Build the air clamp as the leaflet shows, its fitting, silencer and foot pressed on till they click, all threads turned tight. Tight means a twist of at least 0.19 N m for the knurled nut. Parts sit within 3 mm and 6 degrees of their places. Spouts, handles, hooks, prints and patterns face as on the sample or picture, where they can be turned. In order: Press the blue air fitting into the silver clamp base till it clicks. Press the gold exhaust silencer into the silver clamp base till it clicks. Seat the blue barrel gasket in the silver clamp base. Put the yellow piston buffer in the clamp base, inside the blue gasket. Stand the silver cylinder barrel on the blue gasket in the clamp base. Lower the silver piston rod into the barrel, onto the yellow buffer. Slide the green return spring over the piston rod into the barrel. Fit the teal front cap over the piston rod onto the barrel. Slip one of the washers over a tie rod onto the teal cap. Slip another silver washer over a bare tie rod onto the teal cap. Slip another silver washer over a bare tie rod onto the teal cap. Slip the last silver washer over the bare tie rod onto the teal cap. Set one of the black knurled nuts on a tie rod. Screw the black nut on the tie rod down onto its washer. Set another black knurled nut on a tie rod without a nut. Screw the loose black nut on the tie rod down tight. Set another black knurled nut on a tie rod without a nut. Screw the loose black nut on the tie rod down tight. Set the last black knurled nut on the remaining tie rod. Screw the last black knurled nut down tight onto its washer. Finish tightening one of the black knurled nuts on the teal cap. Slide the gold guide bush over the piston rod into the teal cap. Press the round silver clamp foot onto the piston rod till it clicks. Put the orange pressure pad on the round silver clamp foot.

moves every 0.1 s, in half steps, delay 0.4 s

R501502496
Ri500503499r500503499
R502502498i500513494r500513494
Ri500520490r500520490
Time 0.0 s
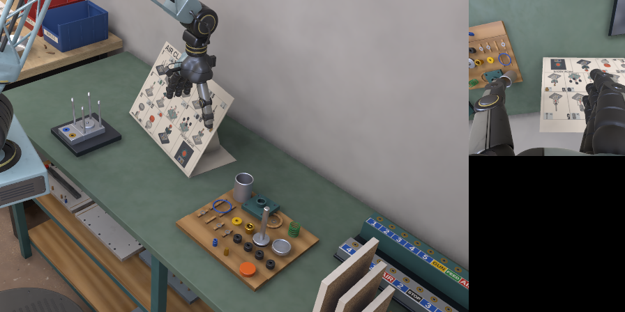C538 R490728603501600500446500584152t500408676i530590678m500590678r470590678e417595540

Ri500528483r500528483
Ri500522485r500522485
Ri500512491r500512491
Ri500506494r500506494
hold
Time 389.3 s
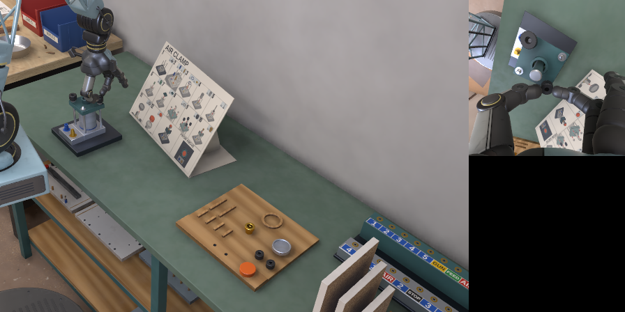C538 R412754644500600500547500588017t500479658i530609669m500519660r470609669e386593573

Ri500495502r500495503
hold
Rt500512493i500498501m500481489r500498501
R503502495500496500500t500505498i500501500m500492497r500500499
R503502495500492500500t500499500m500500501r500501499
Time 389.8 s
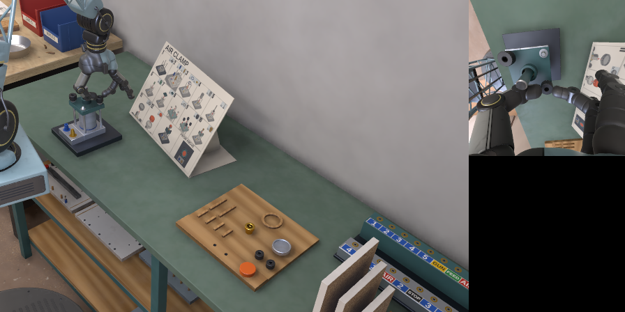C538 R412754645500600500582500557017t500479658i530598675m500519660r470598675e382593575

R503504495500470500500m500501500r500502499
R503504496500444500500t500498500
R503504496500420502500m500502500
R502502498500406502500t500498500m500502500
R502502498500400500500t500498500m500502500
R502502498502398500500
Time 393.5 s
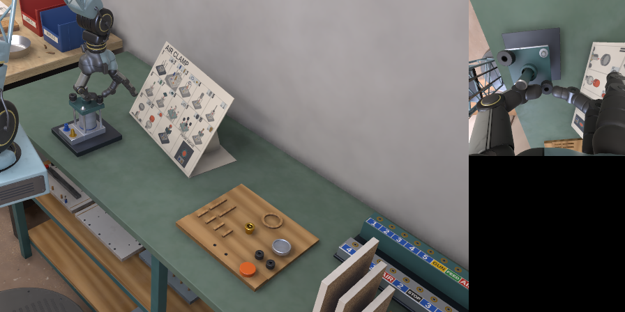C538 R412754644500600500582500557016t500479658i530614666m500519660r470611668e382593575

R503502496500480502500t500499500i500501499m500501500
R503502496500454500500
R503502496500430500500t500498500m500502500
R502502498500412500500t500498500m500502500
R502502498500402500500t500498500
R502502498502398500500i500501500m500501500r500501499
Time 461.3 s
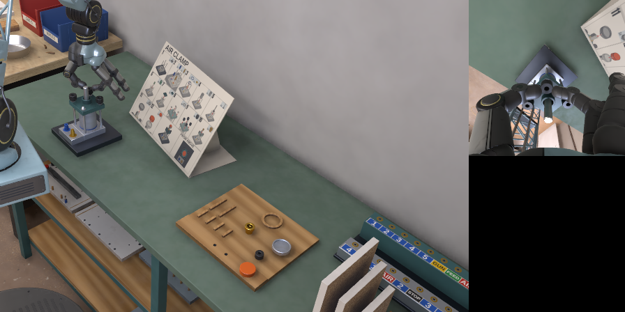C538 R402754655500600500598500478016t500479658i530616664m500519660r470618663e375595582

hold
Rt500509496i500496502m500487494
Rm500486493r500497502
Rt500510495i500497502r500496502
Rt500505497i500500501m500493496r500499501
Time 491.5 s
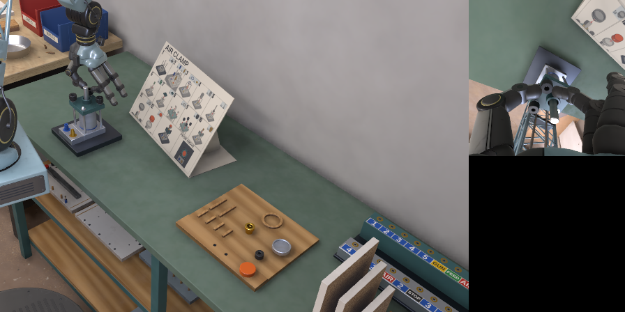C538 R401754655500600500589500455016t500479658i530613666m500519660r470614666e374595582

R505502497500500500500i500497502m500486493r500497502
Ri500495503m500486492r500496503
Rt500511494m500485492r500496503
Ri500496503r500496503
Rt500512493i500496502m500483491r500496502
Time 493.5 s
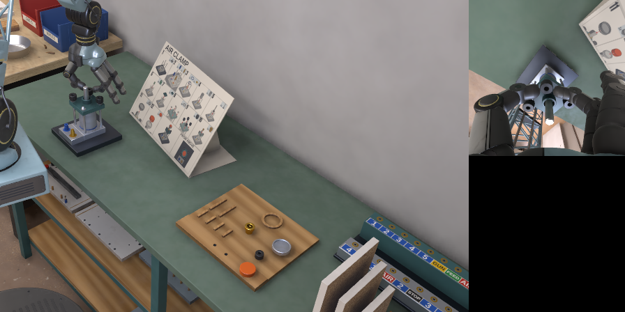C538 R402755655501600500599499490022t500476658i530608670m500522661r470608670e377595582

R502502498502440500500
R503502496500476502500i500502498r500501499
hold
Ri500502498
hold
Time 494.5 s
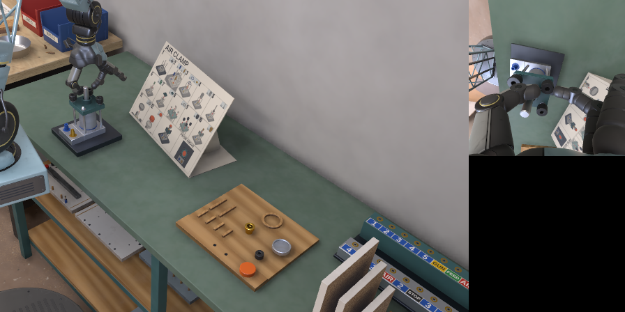C538 R402755655500600500563500578022t500477658i530622659m500522661r470624657e385595579

hold
hold
hold
hold
R502502498500502500500t500503500i500503498
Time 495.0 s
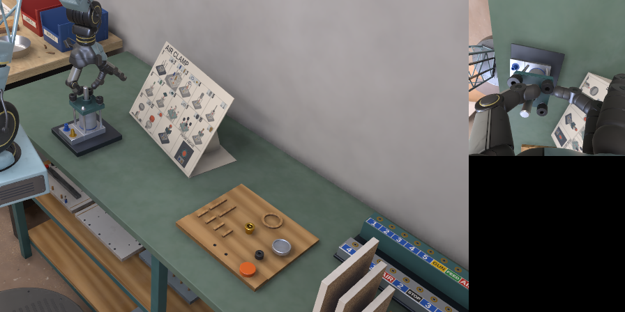C538 R402755655500600500563500578021t500477658i530622659m500521660r470624657e385595579

R502502498500508500500t500505500m500501500
R502502498500530500500
R505502497500558500500t500500499i500500499m500497499
R504502499500582500500t500501498i500497503m500494498r500496503
R502502498500594500500i500495504r500495505
R502502498500600500500t500502499i500495504m500495499r500494505
R502500498500600500500t500503498i500495504m500495498r500494505
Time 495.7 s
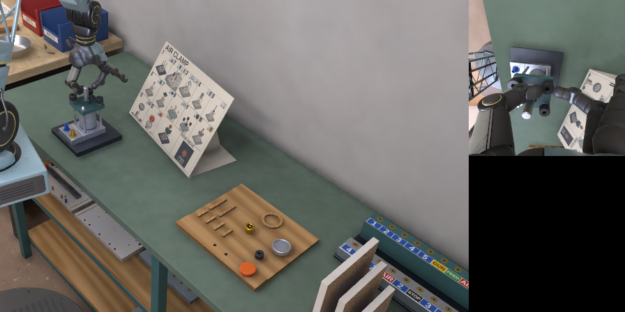C538 R402755655500600500573500568018t500480658i530624657m500522660r470624657e384595579

R502502498500600500500t500504498i500495504m500494497
R502502498500600500500t500505498i500495504m500493497r500495503
R502502498500602500500t500506498i500495504m500492497r500496503
R504502499498602500500t500506497i500496503m500491496r500496503
R504502499498598500500t500507497i500496502m500490496r500497502
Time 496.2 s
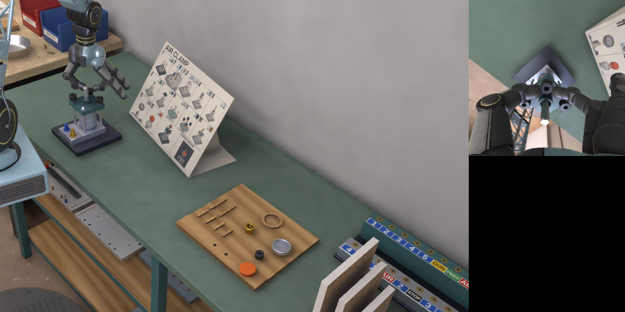C538 R402755655500600500600500491017t500479658i530618662m500519659r470617663e378595581

R504502499500568500500t500508496i500497502m500489495r500497502
R504502499500530498500
Rt500509496i500498502m500487494r500497502
hold
Rt500510495i500497502m500486493r500497502
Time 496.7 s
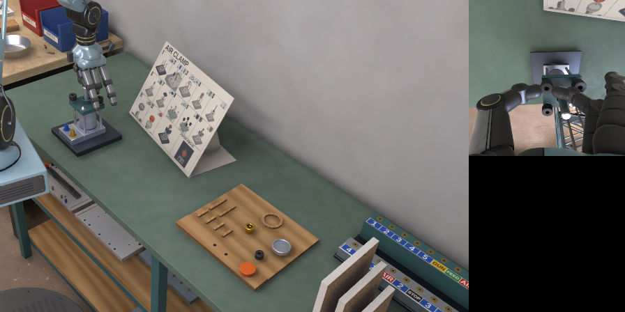C538 R401755655500600500557500418016t500479658i530611667m500519660r470611667e370596584

Rt500506497i500499500m500491496r500499501
R505502497500496502500t500501499i500501499m500498499r500501499
R505502497500484502500t500499500m500501500
R505504497500460500500t500499500i500502499
R505502497502434500500t500498500m500502500
R503502496502414500500m500502500
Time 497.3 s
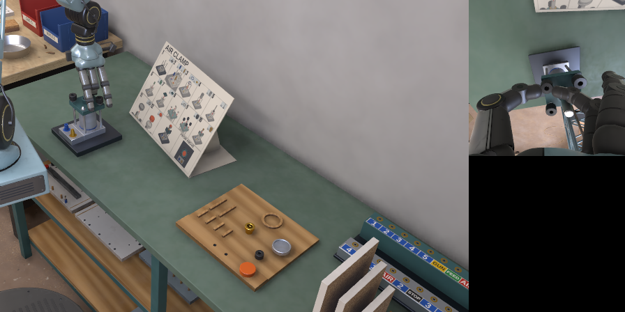C538 R401755656501600500551499414016t500479658i530608670m500519660r470608670e368596584

R503502496500402500500t500498500m500502500
R502502498500398500500t500499500i500507495r500508495
R502502498500400502500i500510492r500511493
R502502498500400502500i500511491r500512491
R503502496500400502500i500508493r500508493
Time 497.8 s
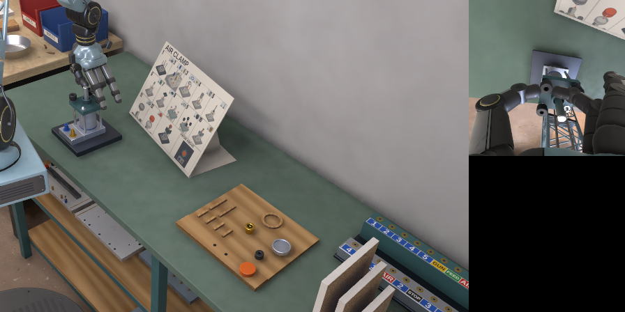C538 R402755655500600500581500442019t500477658i530610668m500520660r470609668e372596583

R503500496500400500500i500506496
R504502499502400500500r500503497
R502502498502408502500
R502502498500442502500
hold
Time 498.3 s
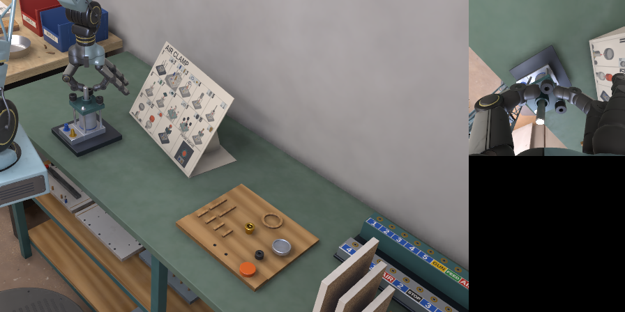C538 R401755655500600500596500527022t500476658i530621660m500521660r470621660e380595581

hold
hold
R505502497t500501500i500501500
Rt500504500m500496500
R503500496500504500500t500505500m500495500
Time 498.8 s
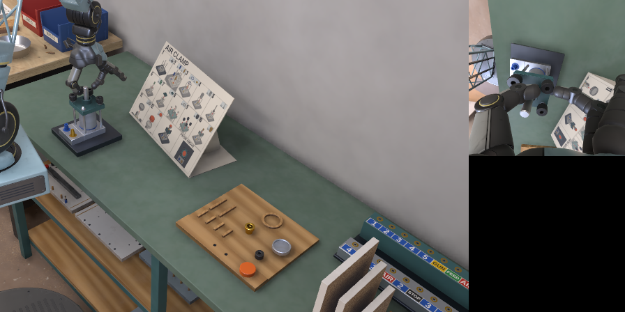C538 R402755655500600500563500578022t500476658i530624657m500522660r470624657e385595579

R502500498500506500500t500505500m500499500
R502502498500506500500t500504500
R502502498500514500500t500503498i500500499m500492496r500499501
R502502498500528500500t500511492i500497502m500477487r500496504
R502504498500558500500t500519486i500494505m500467477r500493506
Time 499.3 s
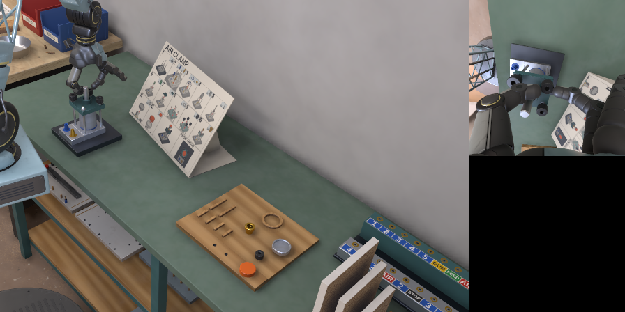C538 R402755655500600500564500577018t500479658i530624657m500520661r470624657e385595579

R502502498500584500500t500522485i500493505m500464475r500492506
R502502498500598500500i500494504r500492506
R502502498500602500500i500496503m500464474r500492506
R502502498500602500500t500523484i500499501r500492505
R502504498500600500500r500492505
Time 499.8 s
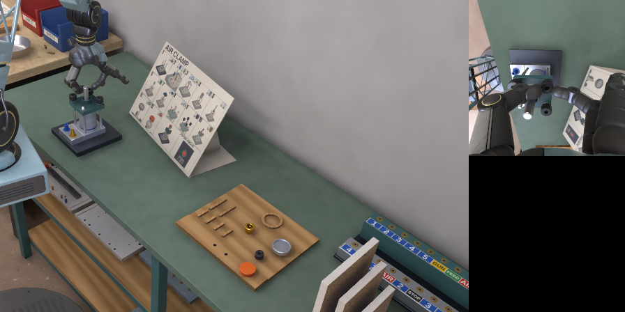C538 R402755655500600500579500561017t500479658i530617664m500520660r470621660e383595580

R504504499500600500500r500492505
R504504499500600500500r500492505
R505504497500598498500i500499500r500492505
R505502497498570498500r500492504
hold
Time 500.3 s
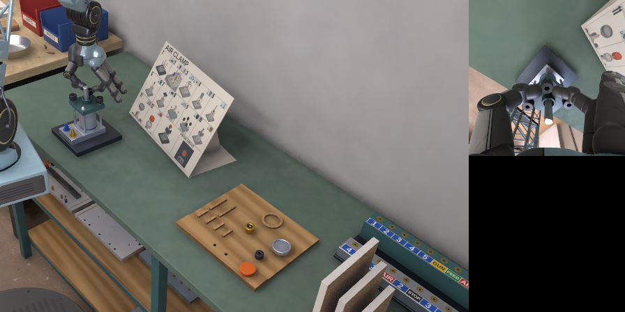C538 R401755655500600500597500477016t500479659i530608670m500519661r470608669e376595582

Ri500495503
R505502497500500500500i500493504r500497501
hold
hold
R507504497500514500500i500497501
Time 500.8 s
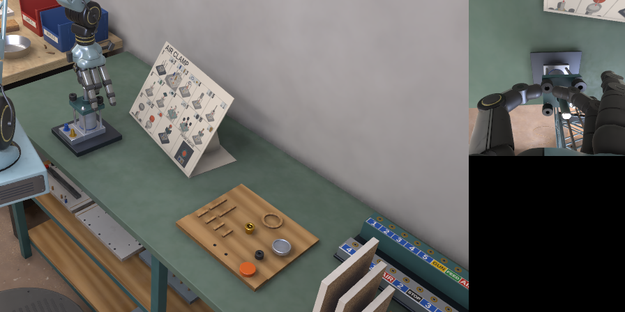C538 R401755656500600500562500422016t500479659i530607670m500519661r470597675e370596584

R507504497500526500500
R507504497500520500500i500497501
R507502497500508500500i500496501m500464474
hold
hold
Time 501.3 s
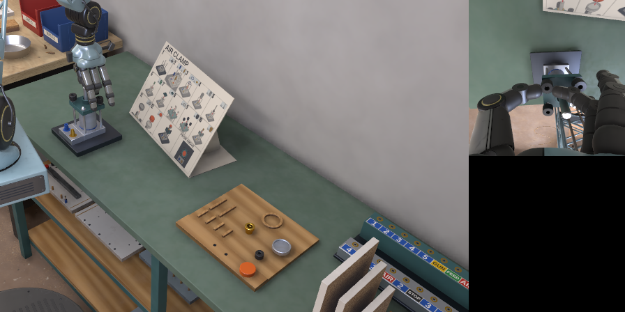C538 R401755656500600500559500419016t500479659i530600674m500519661r470594676e370596584

R507504497500498500500t500518488m500471482
R507504497500496500500t500507496i500501500m500489495
R507504495500494500500t500499500m500500501
R507504497500490500500m500501500
R507504497500470500500t500499500m500502500
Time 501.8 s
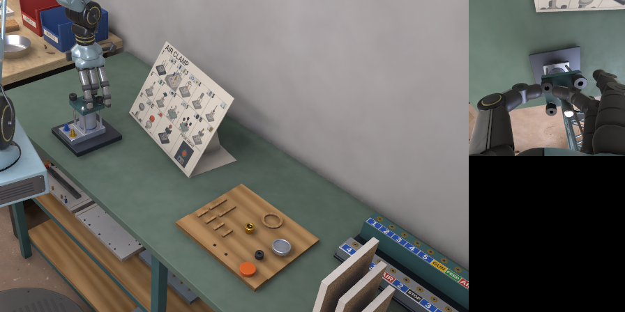C538 R401754656500600500551500414016t500479659i530595676m500519661r470594676e369596584

R505504497500444500500t500499500
R503502496500420500500t500497500m500503500
R503502496500406502500t500497500
R503502496500400502500t500497500
R504502499500400500500t500499500i500514492r500514493
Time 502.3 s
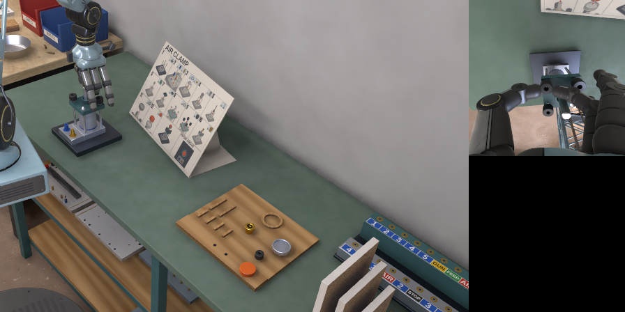C538 R402755655500600500564500423019t500478659i530596676m500520661r470594676e370596584

R502502498500400500500t500501499i500519489m500500499r500520489
R500502498500400502500i500520488m500499499r500522487
R502502498500398502500i500516489r500516489
R504500499502398502500i500511492r500511491
R502500498502402500500i500507494r500507494
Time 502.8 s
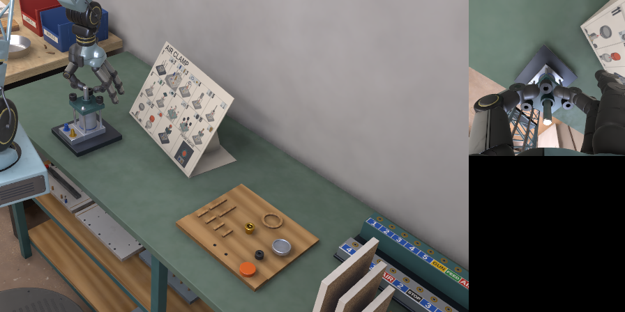C538 R402755655501600500600499495024t500475659i530602673m500522661r470601673e377595582

R503502496502432500500
R502502498500470500500i500502498
Rr500501499
hold
hold
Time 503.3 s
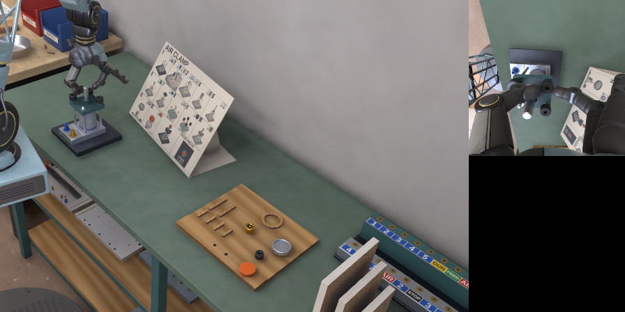C538 R402755655500600500567499574022t500476658i530623658m500522660r470623658e385595579

R503502496500502502500t500503500m500497500
R503502496500504502500t500505500m500495500
R503502496500506500500m500495500
R503502496500506500500t500504500m500500499
R503502496500504500500t500502498m500494497r500499501
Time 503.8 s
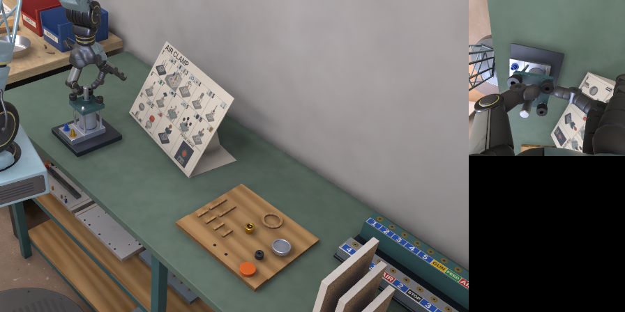C538 R402755655500600500563500578022t500476658i530624657m500521660r470625657e386595579

R503502496500508500500t500501498i500497503r500497503
R502502498500524500500i500496504m500493497r500495504
R503502496500542500500t500502498i500495505m500493497
R503502496500568500500t500503498i500497502m500492497
R503502496500590500500t500504498r500496503
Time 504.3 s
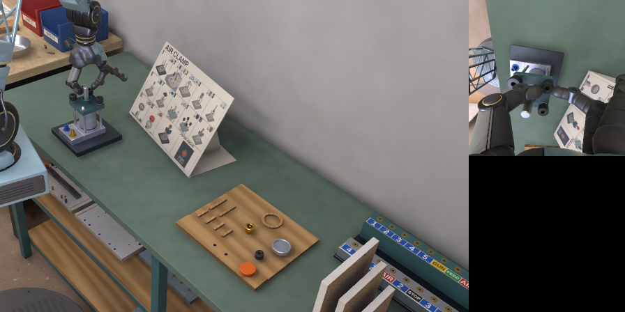C538 R402755655500600500566500575017t500480658i530624657m500520660r470624657e385595579

R500502498500600500500t500505498i500499501m500491496r500496503
R500502498500600500500i500496503m500490496r500496503
R502502498500582500500t500506497i500495504r500497502
R503502496500546500500t500507497i500498502m500489495r500498502
Ri500497502m500488494r500498502
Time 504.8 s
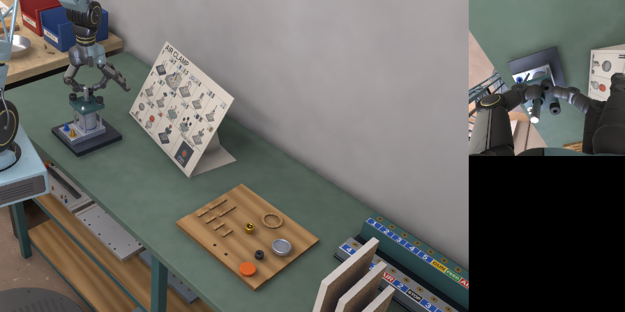C538 R402755655500600500595500530016t500479658i530619661m500519660r470618662e382595580

hold
Rt500509495i500499500m500487493r500498501
R502502498500502500500i500498501m500486493r500498501
R502502498500514500500
R502500498502526500500t500510495i500497502m500484492r500498501
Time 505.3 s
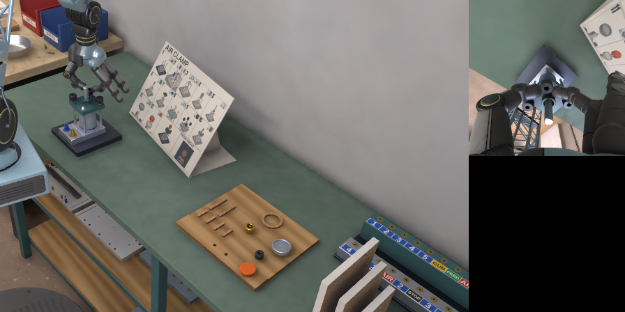C538 R402755655500600500599500484017t500478658i530615665m500519660r470614665e377595582

R502500498502522500500
Rt500511494m500483491r500498501
Rt500512493i500498501m500482490r500499501
hold
R505502497500502500500t500513493i500498501m500480489r500499501
hold
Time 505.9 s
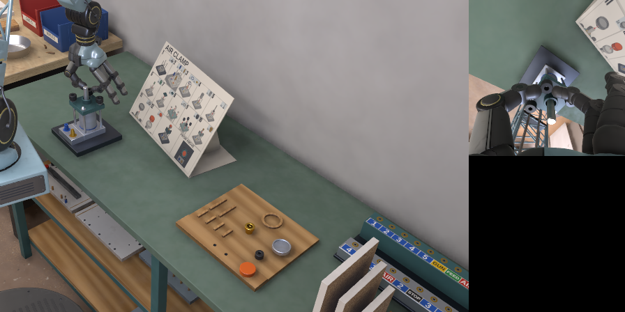C538 R402755655500600500596500472017t500479658i530611667m500519661r470611667e376595582

Rt500514492i500499501m500479488r500498501
R503502496500510502500
R503502496500530502500i500498502m500478487r500498501
R503502496500556500500e461518539
R503502496500580500500t500516491i500497501m500477486r500498501
R502502498500588500500
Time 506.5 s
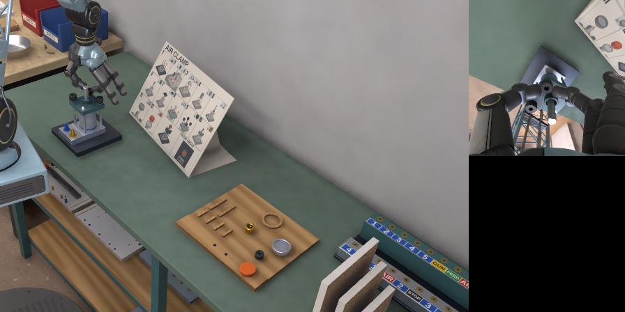C538 R402754655501600500596500471017t500479658i530609669m500519661r470609669e376595582

R504502499500560500500t500516490i500498501m500475485r500498502
hold
Rt500517489i500499501m500475484r500498501
hold
Rt500518488i500498501m500474483
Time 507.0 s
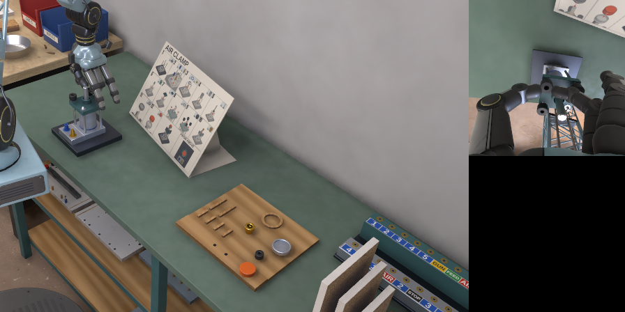C538 R401754655500600500570500429016t500479658i530605671m500518660r470606670e371596583

R506502499500510500500i500498501m500473482r500498501
R506502499500524500500
R506502499500526500500t500519488i500498501m500472482r500497501
Rt500520487i500498501m500471481r500498501
hold
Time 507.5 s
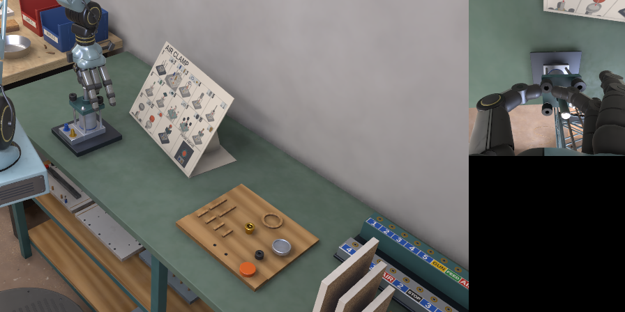C538 R401754655500600500562500422016t500479658i530604672m500518660r470604672e370596583

Ri500498501m500470480r500499501
Rt500521486i500498501m500469479r500498501
Rt500515491m500477487r500499501
R507502497500500500500t500505498i500501500m500493497r500501500
R507502497500498500500t500499500m500501500r500501499
R506502499500496500500
R504502499500490500500t500499500m500502500
R502502498500468500500t500499499m500502500
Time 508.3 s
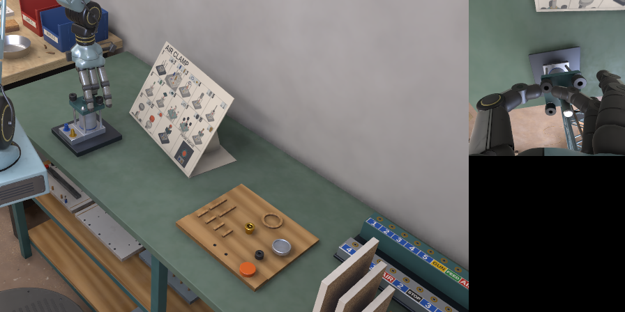C538 R401754655500600500552500415016t500479659i530600673m500518661r470600674e369596584

R503502496500444500500t500497500m500503500
R505502497500420500500t500498500i500507495r500508496
R502502498500406502500t500499500i500512493r500511494
R502502498500400502500i500516489r500514492
R502502498500398502500i500514490r500514491
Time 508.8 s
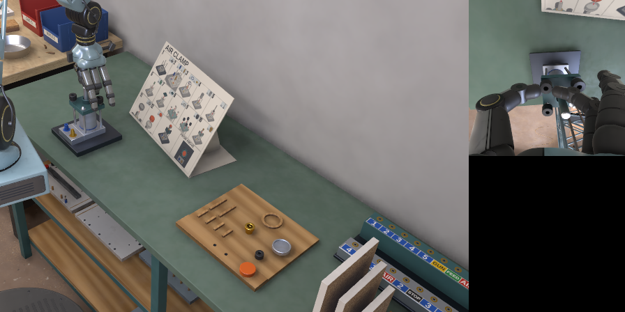C538 R402754655501600500565500424019t500477658i530602673m500519661r470601673e370596584

R502502498502398500500i500510492m500500499r500512491
R502500498502400500500t500501499i500507494r500508493
R503500496500400500500r500505496
R503502496500400502500t500501500r500503497
R502502498500404502500i500501499
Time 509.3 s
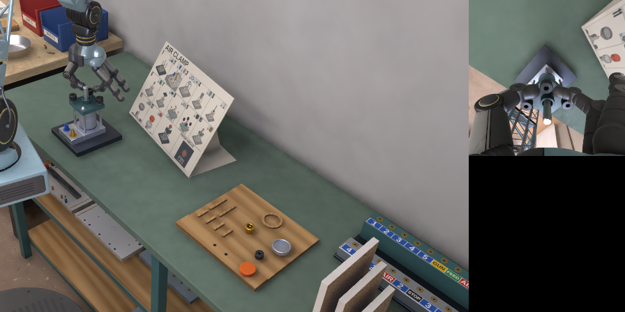C538 R402755655500600500600500498022t500476658i530619662m500521661r470618663e377595582

R504502499500436502500i500501499
R502500498500472500500
hold
hold
hold
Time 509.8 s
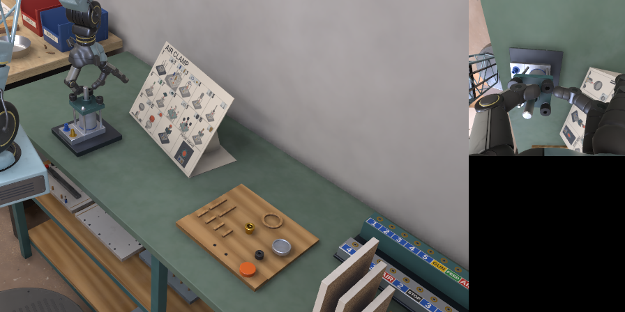C538 R402755655500600500567500574021t500476658i530624657m500521660r470624657e384595579

R503502496502504502500t500503500m500497500
Rt500505500m500495500
R502502498500506500500m500499500
Rt500504500m500501500
R503502496500506500500t500502498i500499501m500493497r500499501
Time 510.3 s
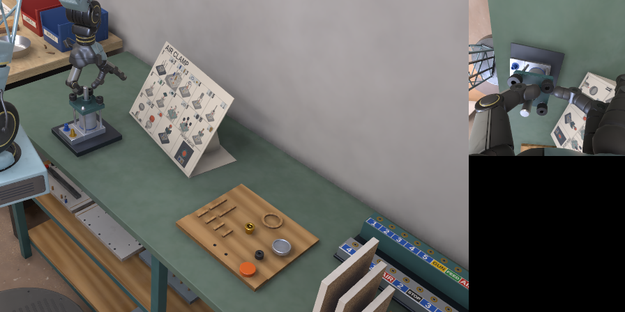C538 R402754655500600500563500578021t500477658i530624657m500521660r470624657e385595579

R505502497500508500500t500511493i500496504m500479488r500495504
R504502499500530500500t500518487i500493506m500467478r500493506
R503502496500554500500t500522485i500492506m500464474r500492506
R503502496500578500500i500492506r500492506
R502502498500592500500i500492506m500464474r500492506
